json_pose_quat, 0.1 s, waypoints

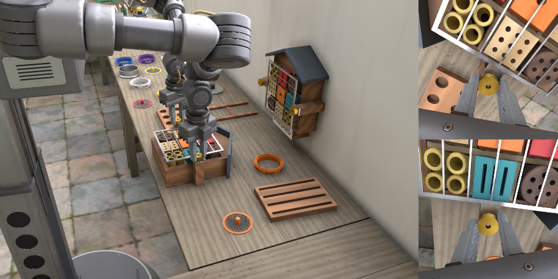R 419 -72 915, 0 0 -100, 89 46 0, 26. L 393 159 915, 0 0 -100, -91 -42 0, 26. Base. Camera 231 -1013 1585, 19 82 -54, 97 -23 0
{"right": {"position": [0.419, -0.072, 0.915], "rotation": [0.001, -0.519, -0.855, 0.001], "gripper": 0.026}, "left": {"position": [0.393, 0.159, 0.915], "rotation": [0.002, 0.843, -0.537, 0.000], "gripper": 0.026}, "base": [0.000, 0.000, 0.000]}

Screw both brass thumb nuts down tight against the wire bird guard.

{"right": {"rotation": [0.001, -0.775, -0.632, 0.001], "gripper": 0.000}, "left": {"rotation": [-0.001, 0.616, -0.787, 0.002], "gripper": 0.000}}
